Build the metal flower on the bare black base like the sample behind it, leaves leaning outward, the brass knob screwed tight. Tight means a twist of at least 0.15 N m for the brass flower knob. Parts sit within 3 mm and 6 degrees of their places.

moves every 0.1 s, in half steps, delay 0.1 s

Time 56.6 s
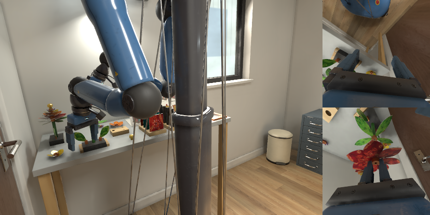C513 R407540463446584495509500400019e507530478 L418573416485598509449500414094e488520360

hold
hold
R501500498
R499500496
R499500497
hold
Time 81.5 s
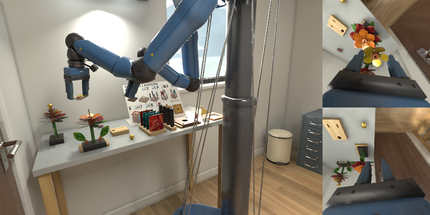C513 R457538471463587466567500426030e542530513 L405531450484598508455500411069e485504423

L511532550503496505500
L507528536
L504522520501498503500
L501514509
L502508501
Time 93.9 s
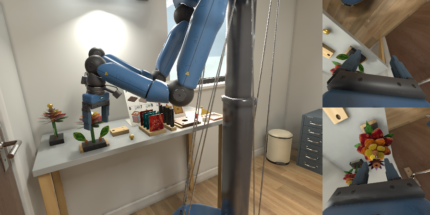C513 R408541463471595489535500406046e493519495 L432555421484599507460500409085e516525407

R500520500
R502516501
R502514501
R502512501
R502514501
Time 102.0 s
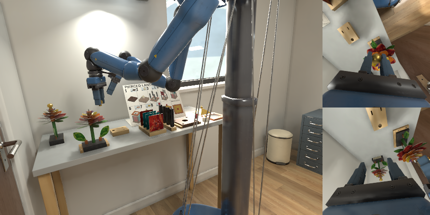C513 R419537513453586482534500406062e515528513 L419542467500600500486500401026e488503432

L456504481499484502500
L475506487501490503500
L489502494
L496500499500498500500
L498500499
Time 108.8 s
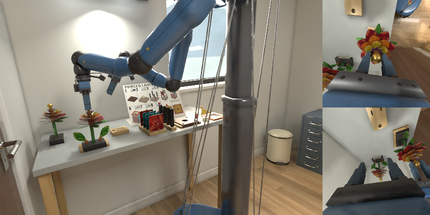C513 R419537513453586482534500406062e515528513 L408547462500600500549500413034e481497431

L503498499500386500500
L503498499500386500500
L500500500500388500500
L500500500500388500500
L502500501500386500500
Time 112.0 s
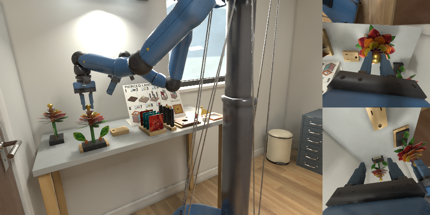C513 R419537513453586482534500406062e515528513 L408548463500600500403500474026e481497431

L501500498500614500500
L501500498500614500500
L501500498500614500500
L501500498500614500500
L501500498500614500500
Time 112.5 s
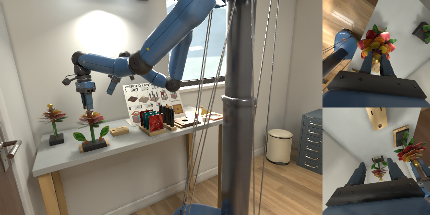C513 R419537513453586482534500406062e515528513 L408548463500600500432500573026e481497431

L501500498500612500500
L501500498500606500510
L500500500500566500508
L500500500500522500500
hold
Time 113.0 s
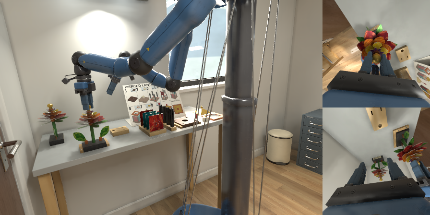C513 R419537513453586482534500406062e515528513 L408548463500600500519500598026e481497431

hold
L500498500
hold
hold
hold
L500500500500452500500
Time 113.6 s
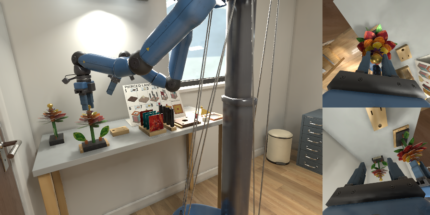C513 R419537513453586482534500406062e515528513 L408548462500600500520500598034e481497431

L500500500500402500500
L500500500500388500500
L500500500500388500500
L501498498500386500500
L503498499500386500500
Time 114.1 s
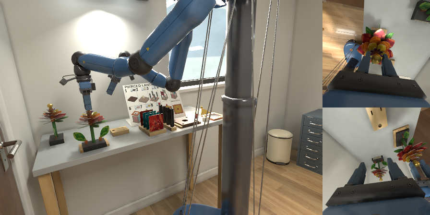C513 R419537513453586482534500406062e515528513 L408548463500600500444500583034e481497431

L502500501500388500500
L500500500500388500500
L500498500500386500500
L500498500500386500500
L500500500500386500500
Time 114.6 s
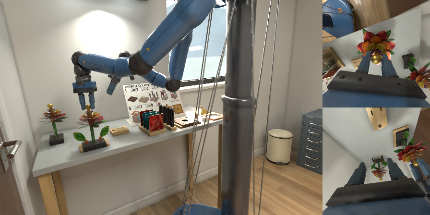C513 R419537513453586482534500406062e515528513 L408548462500600500401500488034e481497431

L500500500500386500500
L500500500500388500500
L500498500500388500500
L502498501500386500500
L502500501500386500500
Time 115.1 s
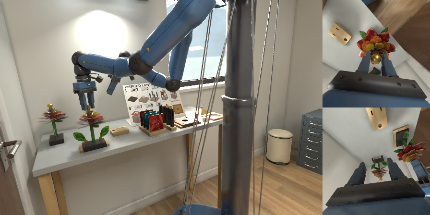C513 R419537513453586482534500406062e515528513 L408548462500600500465500406034e481497431

L500500500500388500500
L500498500500388500500
L500498500500386500500
L500500500500386500500
L500500500500386500500
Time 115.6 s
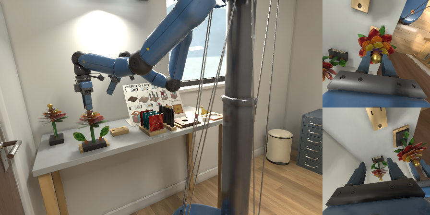C513 R419537513453586482534500406062e515528513 L408547463500600500567500426034e481497431

L501500498500386500500
L503500499500386500500
L502500501500388500500
L500500500500388500500
L500498500500394500466
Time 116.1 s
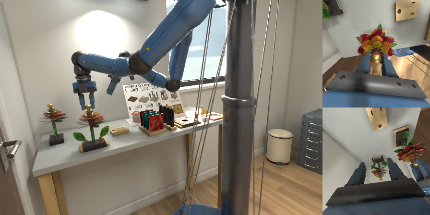C513 R419537513453586482534500406062e515528513 L408548462501600500597500525034e481497431

L500498500500434500500
L500500500499478502500
hold
hold
hold
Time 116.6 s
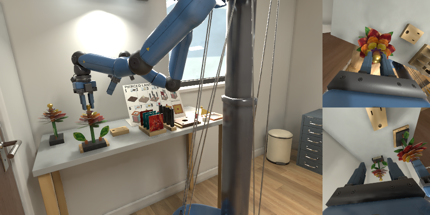C513 R419537513453586482534500406062e515528513 L408547463500600500572500569026e481497431

L500500500500548500500
L500500500500598500500
L500500500500612500500
L500500500500612500500
L500500500500614500500
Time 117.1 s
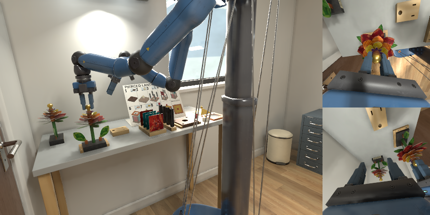C513 R419537513453586482534500406062e515528513 L408548462500600500600500507026e481497431

L500500500500614500500
L502500501500614500500
L502500501500614500500
L502500501500614500500
L502500501500612500500
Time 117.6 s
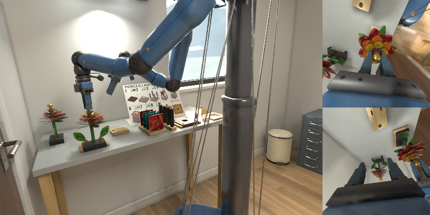C513 R419537513453586482534500406062e515528513 L408548463500600500552500415026e481497431

L503500499500614500500
L503500499500614500500
L503500499500612500500
L503500499500614500500
L503500499500614500500
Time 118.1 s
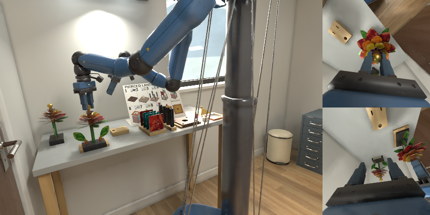C513 R419537513453586482534500406062e515528513 L408548463500600500449500414026e481497431

L503500499500614500500
L501500498500614500500
L501500498500612500500
L501500498500612500500
L501500498500614500500
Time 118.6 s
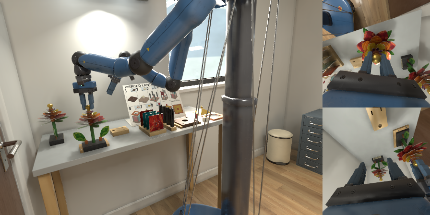C513 R419537513453586482534500406062e515528513 L408548463500600500400500506026e481497431

L501500498500614500500
L501500498500614500500
L501500498500614500500
L501500498500612500500
L501500498500612500500
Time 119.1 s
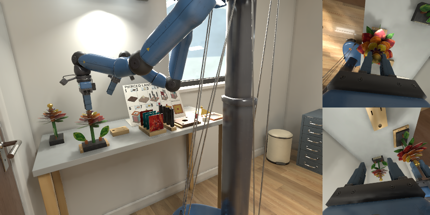C513 R419537513453586482534500406062e515528513 L408548463500600500460500591026e481497431

L501500498500606500510
L500500500500566500508
hold
hold
L500500500500500500500
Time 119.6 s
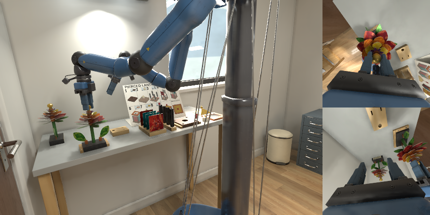C513 R419537513453586482534500406062e515528513 L408548463500600500520500598026e481497431

hold
hold
hold
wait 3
L501500498500452500500
L501500498500404500500
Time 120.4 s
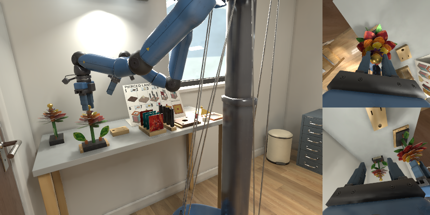C513 R419537513453586482534500406062e515528513 L408548463500600500520500598034e481497431

L500500500500388500500
L500498500500386500500
L502498501500386500500
L502500501500386500500
L500500500500388500500
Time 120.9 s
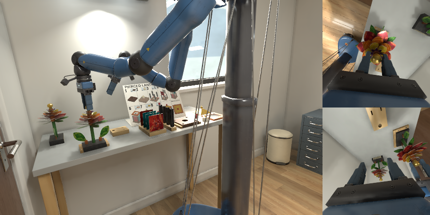C513 R419537513453586482534500406062e515528513 L408548462500600500427500568034e481497431

L500498500500388500500
L500498500500386500500
L500500500501386498500
L500500500501386498500
L500498500500386500500
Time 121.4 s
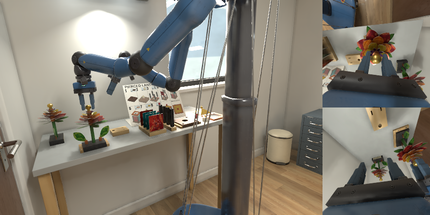C513 R419537513453586482534500406062e515528513 L408548463500600500406500467034e481497431

L502500501500388500500
L502500501500388500500
L500498500500388500500
L500498500500386500500
L501500498500386500500
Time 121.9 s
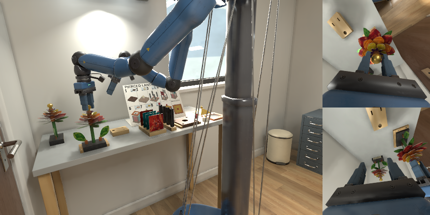C513 R419537513453586482534500406062e515528513 L408548463500600500486500401034e481497431

L501500498500386500500
L500500500500386500500
L500500500500388500500
L500498500500388500500
L500498500500386500500
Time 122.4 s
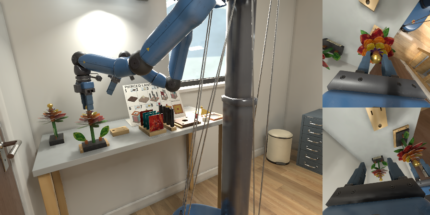C513 R419537513453586482534500406062e515528513 L408548462500600500581500442034e481497431

L502500501500386500500
L502500501500386500500
L500500500500386500500
L500500500500396500466
L500500500500436500500
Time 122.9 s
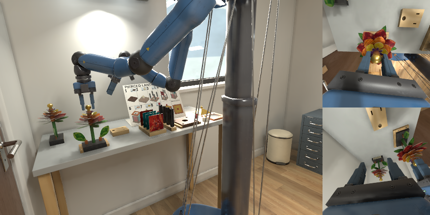C513 R419537513453586482534500406062e515528513 L408548463500600500589500545034e481497431

L500500500500478500500
hold
hold
hold
L501498498500548500500
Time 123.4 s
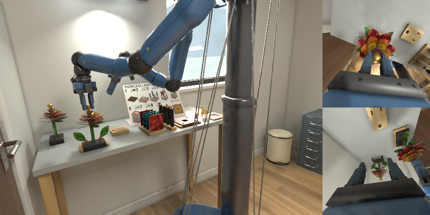C513 R419537513453586482534500406062e515528513 L408548463500600500572500569026e481497431

L501498498500598500500
L500498500500612500500
L500498500502612501500
L500498500502614501500
L501498498500614500500
